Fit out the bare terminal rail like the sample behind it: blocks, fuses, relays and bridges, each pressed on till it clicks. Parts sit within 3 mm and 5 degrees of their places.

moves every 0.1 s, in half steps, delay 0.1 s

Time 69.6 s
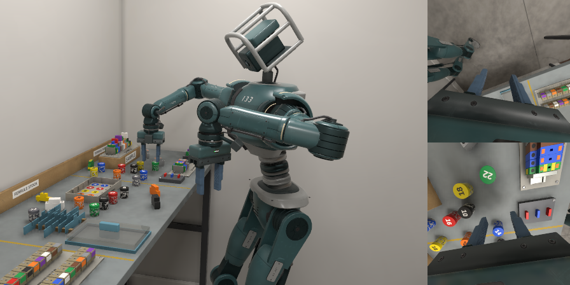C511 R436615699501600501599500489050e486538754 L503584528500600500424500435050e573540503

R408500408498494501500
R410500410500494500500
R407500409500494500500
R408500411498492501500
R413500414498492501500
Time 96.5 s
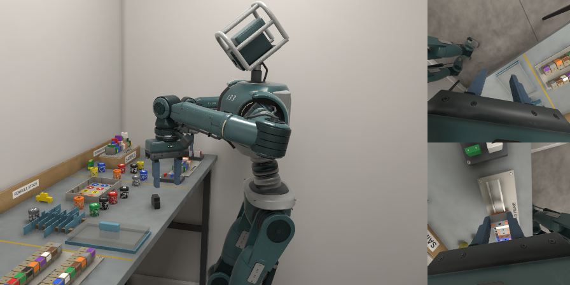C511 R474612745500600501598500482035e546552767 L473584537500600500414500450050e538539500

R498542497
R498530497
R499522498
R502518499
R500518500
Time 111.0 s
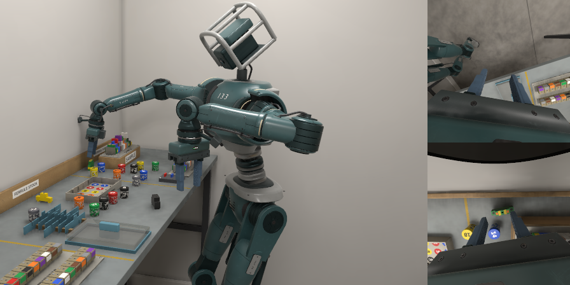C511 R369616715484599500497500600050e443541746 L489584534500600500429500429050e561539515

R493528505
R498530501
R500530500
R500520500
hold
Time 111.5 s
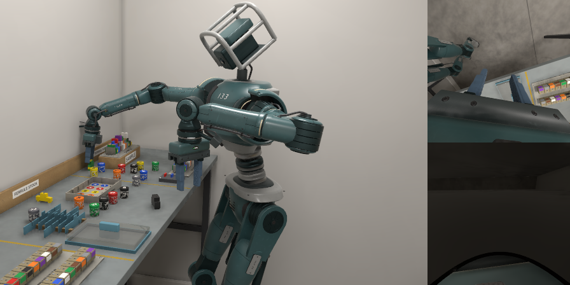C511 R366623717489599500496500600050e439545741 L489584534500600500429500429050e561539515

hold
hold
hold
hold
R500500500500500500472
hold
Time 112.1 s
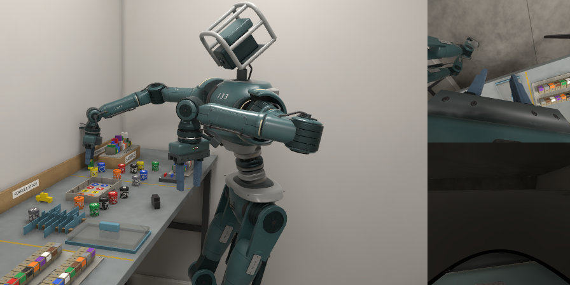C511 R366624717489599500497500600050e439545741 L489584534500600500429500429050e561539515

hold
hold
hold
hold
R500484500
R500458500
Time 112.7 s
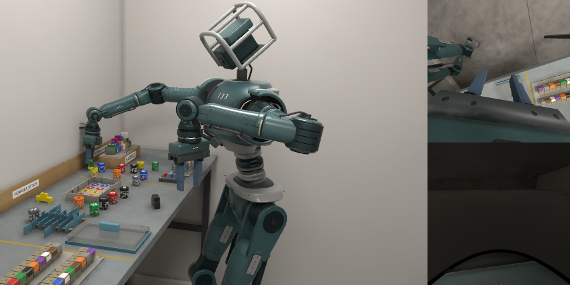C511 R366623717489599500497500600035e440545741 L489584534500600500429500429050e561539515

R508430497500504500500e513464515
R525408490499512498500
R555416481500528497500
R589448474500548497500
R613482477500562497500
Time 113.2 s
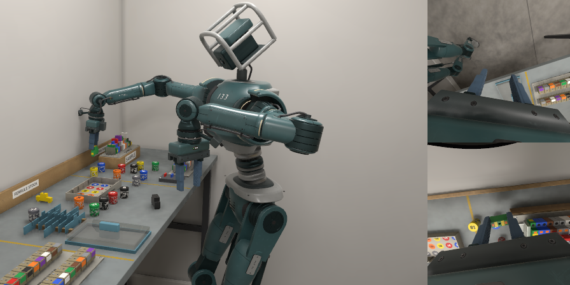C511 R374606714489599502511500599035e444537747 L489584534500600500429500429050e561540515

R623498487500570497500
R626502505500576497500
R622502524499578498500
R617502545499578498500
R608502563500576497500
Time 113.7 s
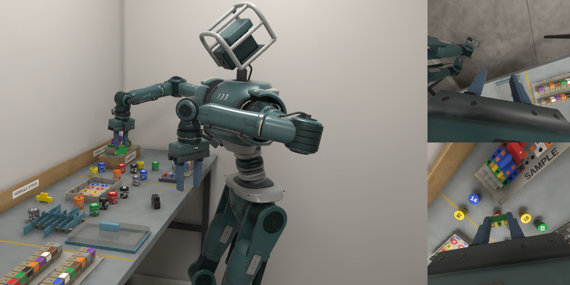C511 R405604715491599507568500573035e460539762 L489584534500600500429500429050e561540515

R598502580499574496500
R586502591499570498500
R569510584499558498500e600536527
R544520559500538497500e566528514
R521522534502520499500
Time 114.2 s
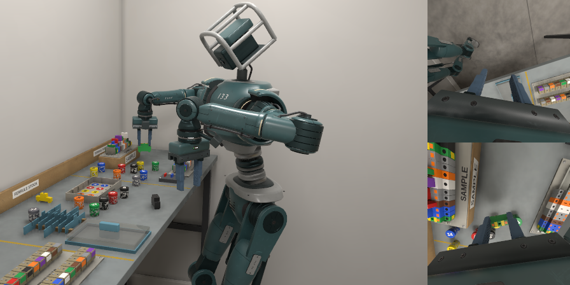C511 R427605735497600509597500522035e487548774 L489583534500600500429500429050e561540515

hold
R502504503500502500500
hold
R500500500
B499502496
B498506484
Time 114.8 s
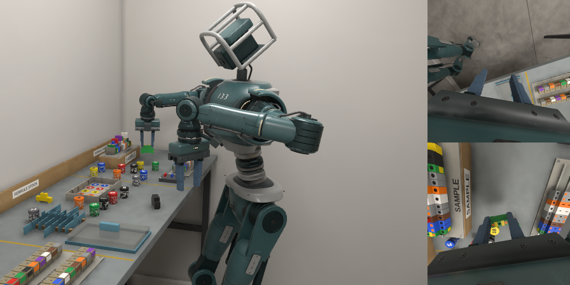C511 R428608737498599510599500517035e491550774 L489584534500600500429500429050e561539515

B496513466
B495519450
B493523438
B493525433
B493525432
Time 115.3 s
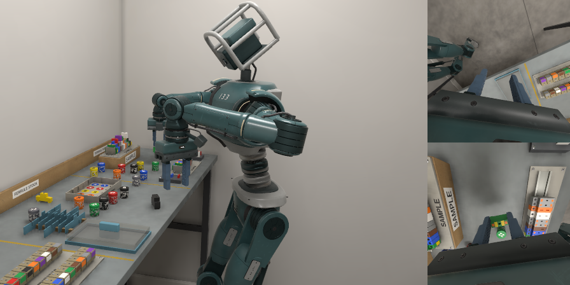C511 R445608745500599510600500504035e513550773 L478584535500600500421500439050e547539506

B493524436
B494520447
B495514461
B498507479
hold
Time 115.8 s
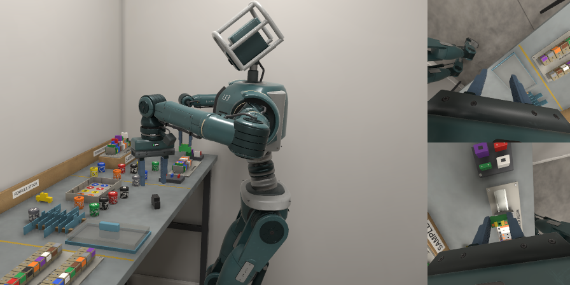C511 R474607751502599510599500483035e545550765 L462584539500600500410500457050e524539497

hold
hold
hold
hold
hold
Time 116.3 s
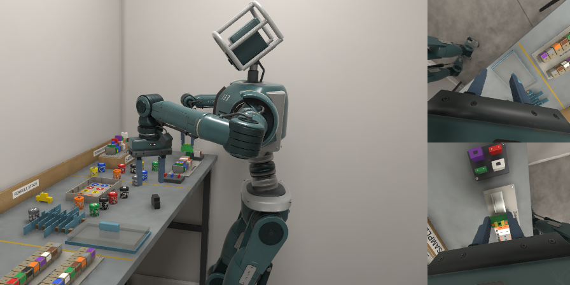C511 R475608752502599510598500482035e547550765 L461584540500600500409500458050e523539497

R502532499
R500560497500502500500
R500562497
R498544497
R500532497
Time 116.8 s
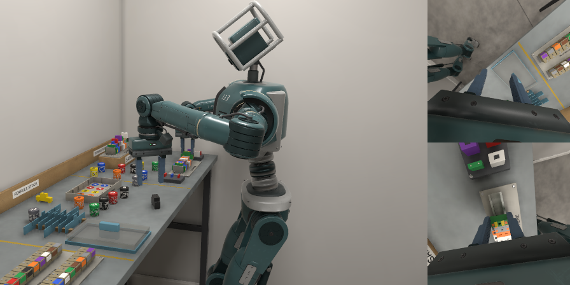C511 R475618751502599510598500481035e545549765 L461584540500600500409500458050e523539497

R502524499
R500518500
R500518500
R500524500
R501530502
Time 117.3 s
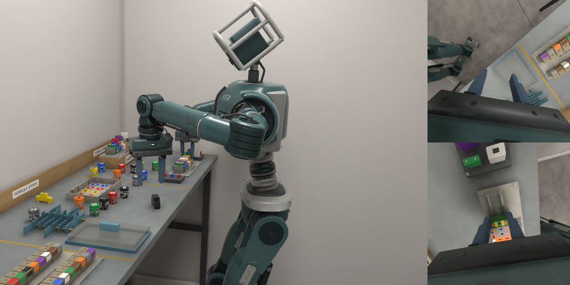C511 R475622751502599511598500482035e544548765 L462584539500600500409500458050e523539497

R501530502
hold
hold
R501516502
R501506502
R501500502
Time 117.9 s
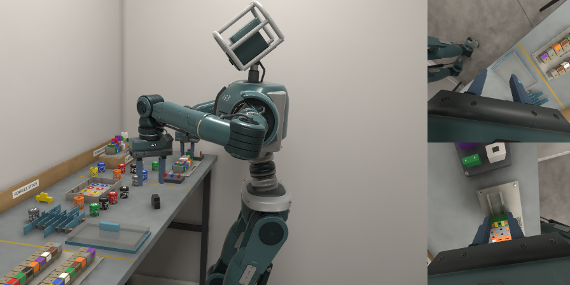C511 R475622751502599510598500482035e543548765 L462584539500600500409500458050e523539497

R501496502
hold
hold
R500496503500500500515
hold
hold
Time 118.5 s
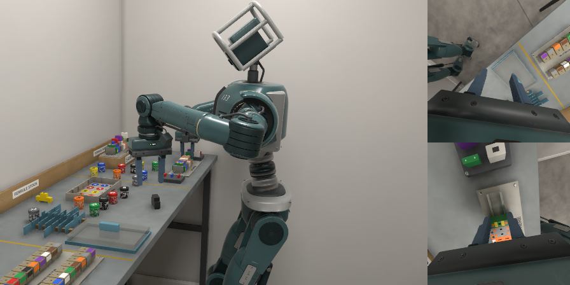C511 R475622751502599511598500482039e544548765 L461583540500600500409500458050e523539497

hold
R500496497
R500476490497502500500
R497458475497506500500
R492466437497514500500
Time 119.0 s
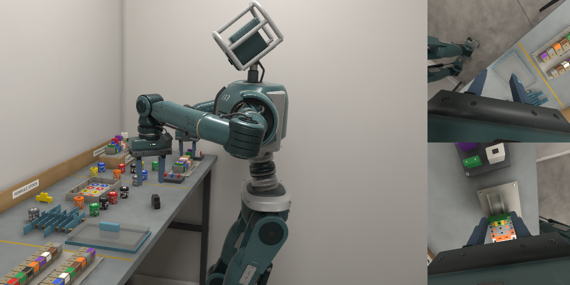C511 R475619750502600510598500481050e544548765 L461584540500600500409500458050e523539497

R488484399499520498500
R485496378499526498500
R485500374497528500500
R486500376498528501500
R486500376498528501500e379472480
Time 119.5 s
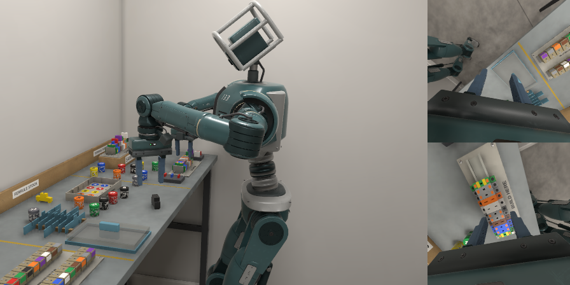C511 R472615726503600508593500464050e529544766 L461584540500600500409500458050e523539497

R486500376497528500500e372466470
R484500377496528501500
R484500377497528502500
R484500377498526501500
R484500377498526501500e380492413
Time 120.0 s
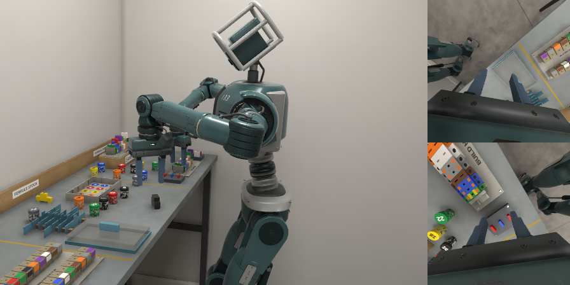C511 R468615694504600505582500442050e495538757 L461584540500600500409500458050e523539497

R485500374497528502500e392496405
R484498377497528502500e406500397
R484498377497528502500e417502392
R481500376497528502500
R483500375498528501500
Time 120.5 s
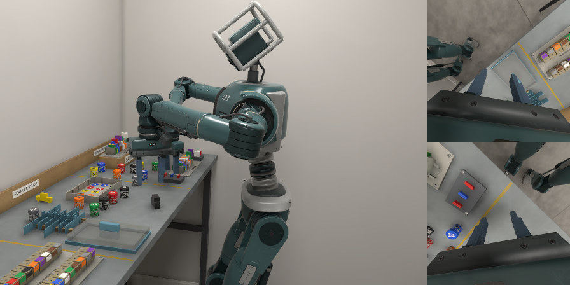C511 R464615661503600503566500425050e468537731 L461584540500600500409500458050e523539497

R484500377498526501500
R485500378498526504500
R484500377498526504500
R484500379498526504500
R487498404497520502500
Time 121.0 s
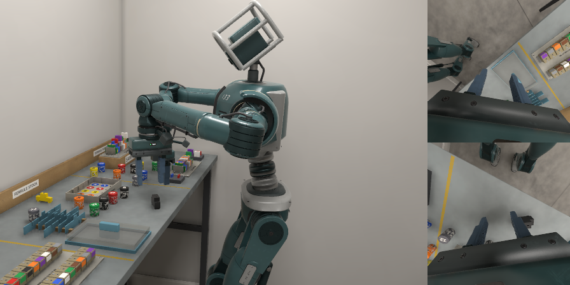C511 R460615629502600501545500411050e456540701 L461584540500600500409500458050e523539497

R490500434498514501500
R494500467498508501500
hold
hold
R498500501
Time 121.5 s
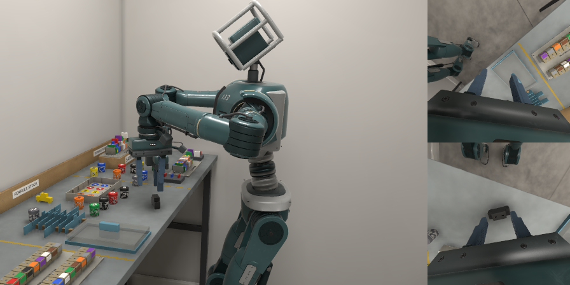C511 R458615613501600500535499406050e455542687 L461584540500600500409500458050e523539497

R497504500
R492520499501498502500
R487538499501496502500
R490546500501496502500e500518490
R496542501e501516494
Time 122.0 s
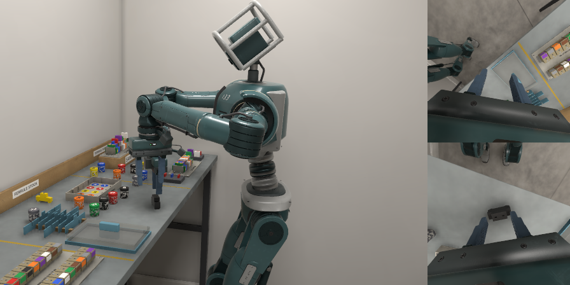C511 R456618613500600500536500407050e455544686 L461584540500600500409500458050e523539497

R500524500e500510497
R500510500e500502497
hold
hold
R500500500500500500472
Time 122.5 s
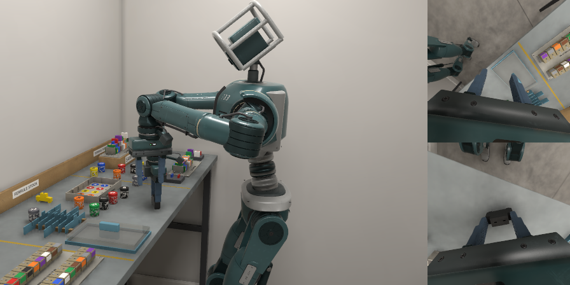C511 R456624613500600500537501407050e455546685 L461584540500600500409500458050e523539497

hold
hold
hold
hold
hold
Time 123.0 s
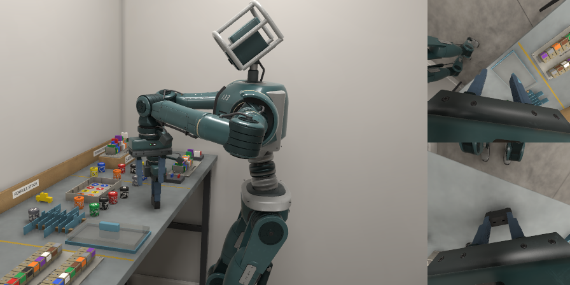C511 R456624613500600500537501407035e455546685 L461584540500600500409500458050e523539497

R500494500
R500472500
R501444504
R505424528500494500500
R510422559500488500500
R512446594500480500500
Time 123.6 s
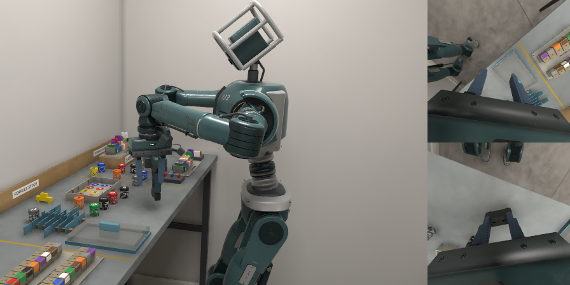C511 R456615615499600500538500408035e455541688 L461584540500600500409500458050e523539497

R514478614500476500500
R517496625500474497500
R519500624502474499500
R518502627502474499500
R518502627502474499500
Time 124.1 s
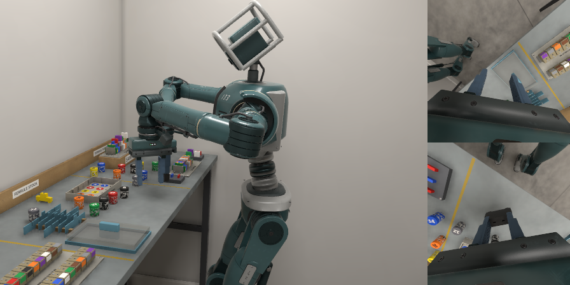C511 R460607643499600500556500417035e461535717 L461584540500600500409500458050e523539497

R518502627502474499500e577496617
R519502624500474500500e592496614
R517502622500476500500e606502609
R517500625500476500500
R517500625502474499500
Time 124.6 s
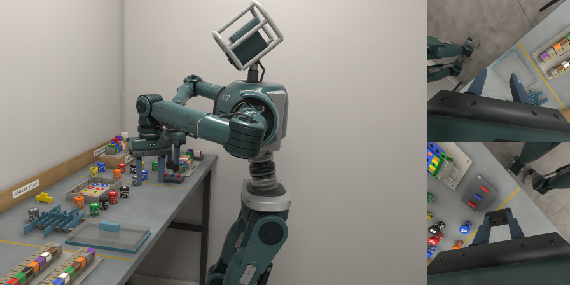C511 R465608679499600499575500434035e489536753 L461584540500600500409500458050e523539497

R517500622502474499500
R516500623500474500500
R515500626500474500500
R515502626501474502500
R516502623501474502500
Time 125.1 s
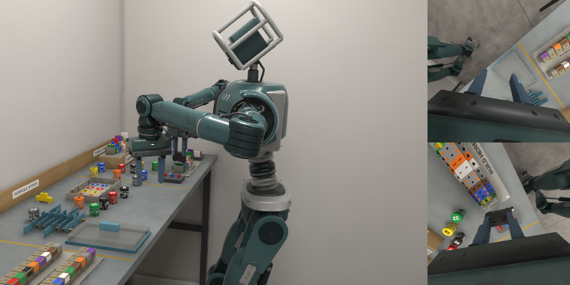C511 R469607709500600499587500451035e518541765 L461584540500600500409500458050e523539497

R517500625500474500500e609530499
R517500625500474500500e593530493
R516500623501472502500e572528488
R515502619503474500500
R513512591502480499500
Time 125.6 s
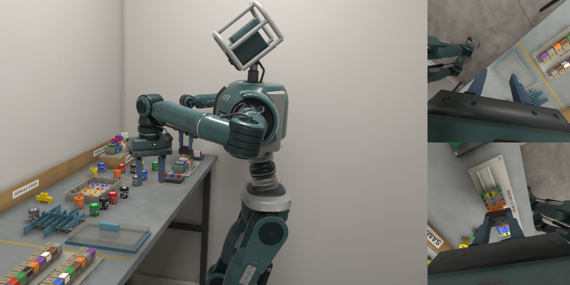C511 R474608741500600499596500472035e545548765 L461583540500600500409500458050e523539497

R507522556502488499500
R501518526
hold
hold
hold
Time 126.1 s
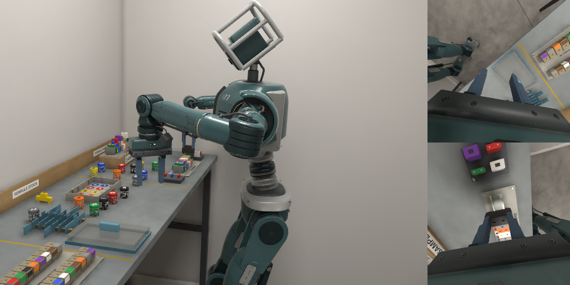C511 R476611755501600500598499481035e550549764 L461584540500600500409500458050e523539497

hold
hold
R497498500
hold
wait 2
R499520496
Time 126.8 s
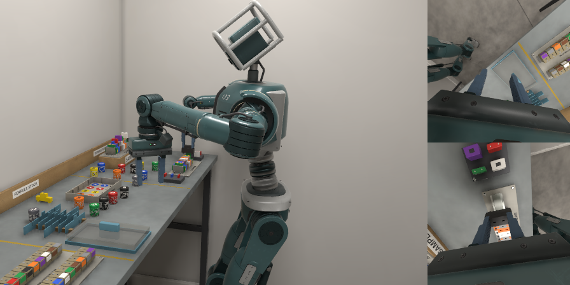C511 R475611754500600500598500481035e549549764 L461584540500600500409500458050e523539497

R498542494
R499548496
R500540497
R500530497
R500522497
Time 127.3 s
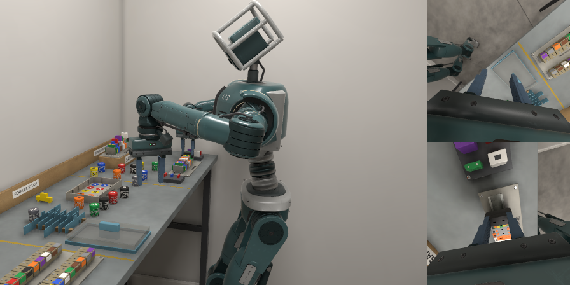C511 R475620753501600500598499482035e547548765 L461584540500600500409500458050e523539497

R499518498
R498518501
R498524501e496506501
R500530503
R500530503498500501500
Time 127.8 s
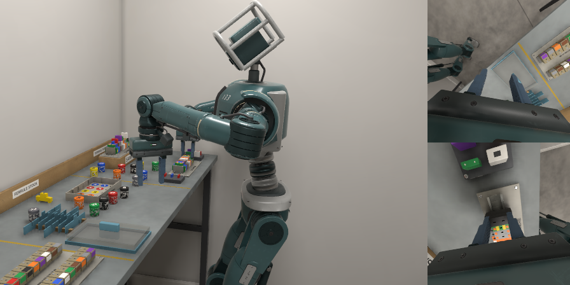C511 R475622753500600501598500482035e546548765 L462584539500600500409500458050e523540497

R500530503
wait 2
R500518503
R500506503
R498500501
R498496501
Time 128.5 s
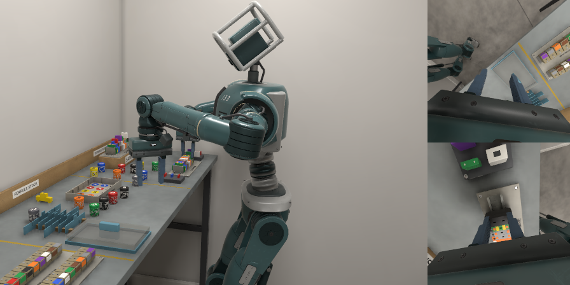C511 R475622753500600501598500482035e547548765 L461584540500600500409500458050e523540497

hold
hold
R498496501498500501515
hold
hold
hold
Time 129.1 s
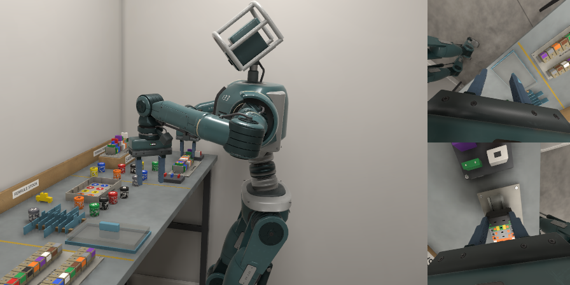C511 R475622753500600501598500482049e547548765 L461583540500600500409500458050e523540497

R500496500
R500472500
R500444500
R500412500
R494392499e502508499
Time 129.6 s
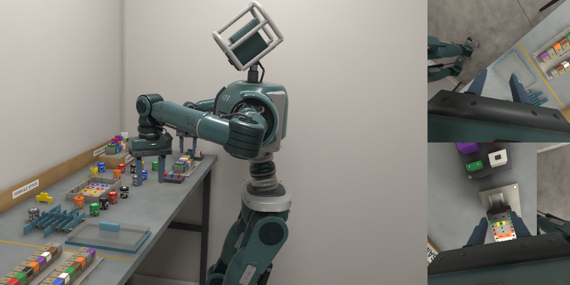C511 R475616753500600500598500482050e549548764 L461584540500600500409500458050e523540497

R468400489499506498500
R433422478499514498500
R404454467499520498500
R389482461500524500500
R382496458500526500500
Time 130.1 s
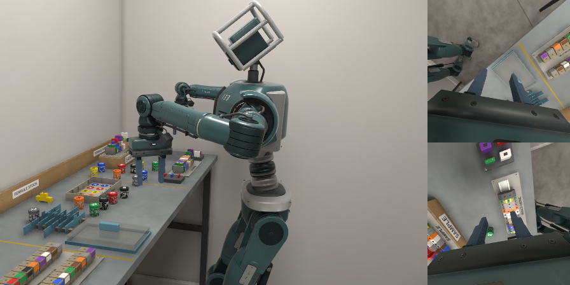C511 R463594749500600499596500473050e536545766 L461584540500600500409500458050e523539497

R382500458500526500500
R381500459500526500500e380468472
R380500457500526500500e382468461
R381498459500526500500e384472450
R382498461500526503500
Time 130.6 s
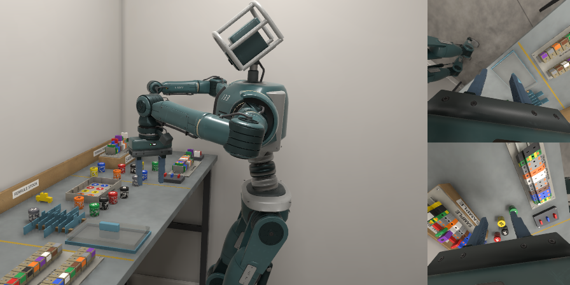C511 R433594738501600499588499452050e504536761 L461584540500600500409500458050e523539497

R381500459500526503500
R385500461500526503500
R408500470500520500500
R436500479500514500500
R469500490
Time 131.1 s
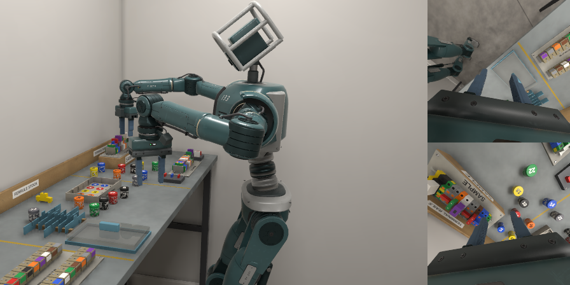C511 R404593728500600499575499434050e478534743 L461584540500600500409500458050e523540497

R489500498
hold
R498502501501500502500
hold
R501500502 B500500501
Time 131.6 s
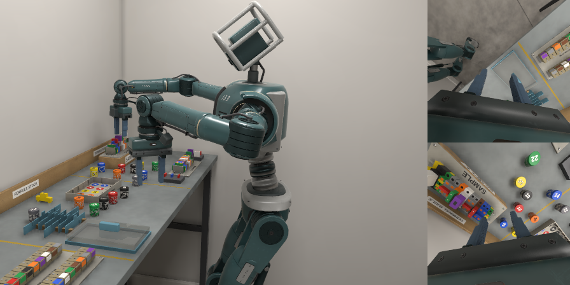C511 R400593727500600499573499432050e474534739 L461584540500600500409500458050e523540497

B502502508
B506506520
B510511535
B513516549
B515520561
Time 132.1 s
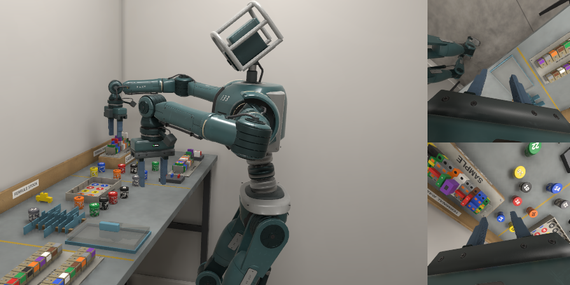C511 R393594717500600499576499435050e467534733 L464583534500600500412500453050e528540494

B517523569
B519525574
B519526576
B518525575
B517523571
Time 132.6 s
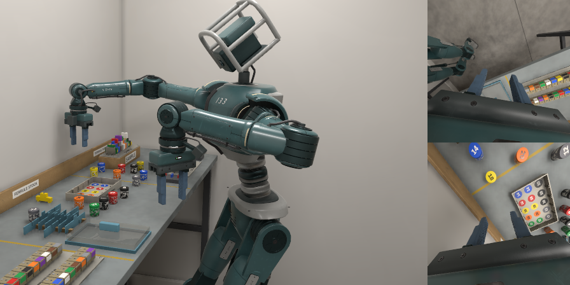C511 R368594665500600499590499456050e436534698 L482584504500600500426500433050e554540482

B516520563
B514517553
B510513540
B506508526
B503504511
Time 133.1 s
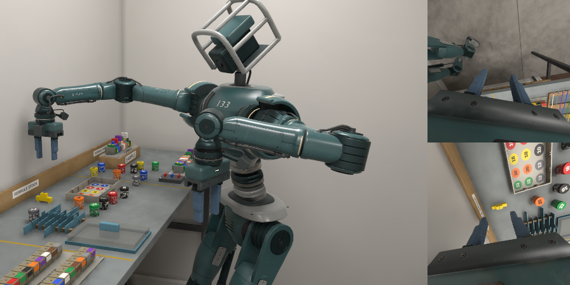C511 R358594616500600499597499476050e417534664 L503584483500600500442500419050e578540477

hold
hold
hold
hold
hold
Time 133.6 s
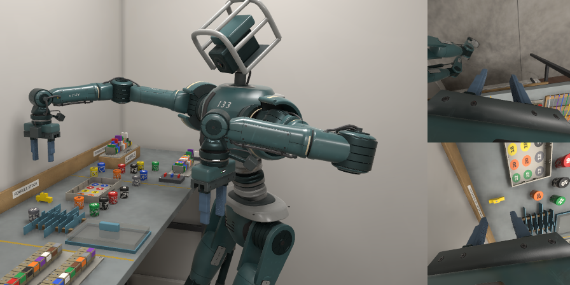C511 R358593612500600499598500478050e415534660 L506584482500600500443500418050e580540476

hold
hold
R501524502
R501550502
R501580504
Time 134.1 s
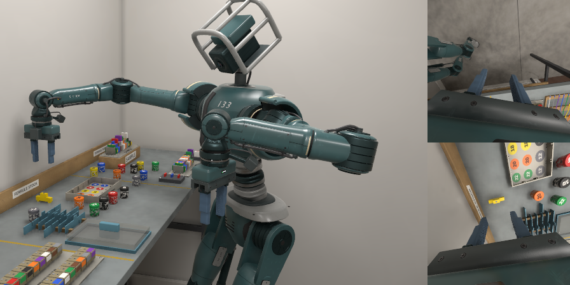C511 R358598612500600499598500478050e415536661 L506584482500600500443500418050e580540476

R499590506500502500500
R499580506
R500556503501502502500
R500530500
hold
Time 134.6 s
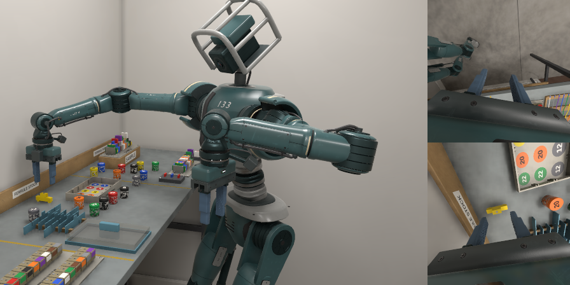C511 R358615613500600500597500477050e415543660 L506584482500600500443500418050e580540476

hold
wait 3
R501498502
hold
hold
hold
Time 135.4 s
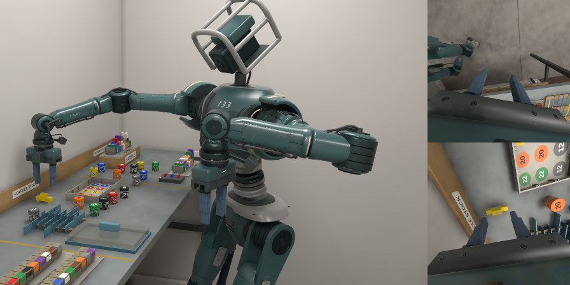C511 R358615613500600500597500477050e415544660 L506584482500600500443500418050e580540476

R496526505502498499490
R494550512
R495560511
R496548505
R498528501
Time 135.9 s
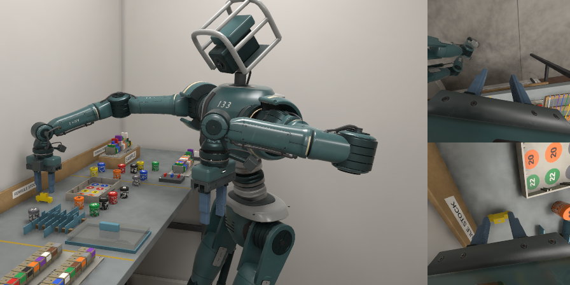C511 R357625615500600501598500478040e415548658 L506584482500600500443500418050e580540476

R500510500
hold
hold
R500500500500500500470
hold
hold
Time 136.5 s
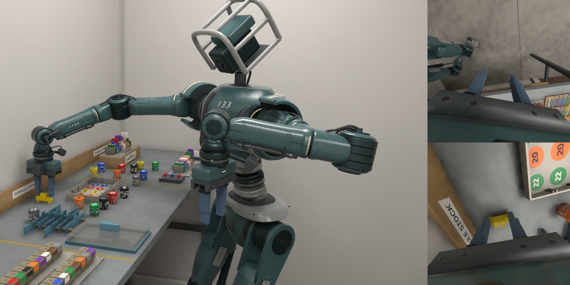C511 R357627615500600501598500478033e415550657 L506584482500600500443500418050e580540476

hold
hold
hold
R500496500
R500472500
R502446503500498500500
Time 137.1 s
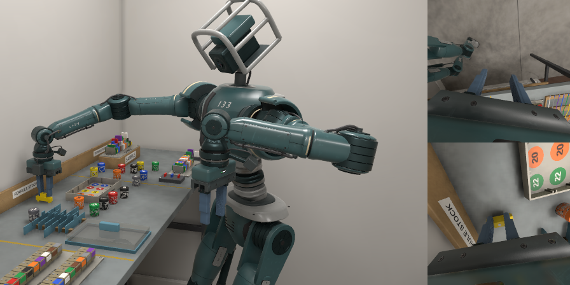C511 R357626615500600501598500478022e415550657 L506584482500600500443500418050e580540476

R512424524498482501500
R527420549498462501500
R544444579500440500500
R555476599500424500500e543478609
R559498608500416500500
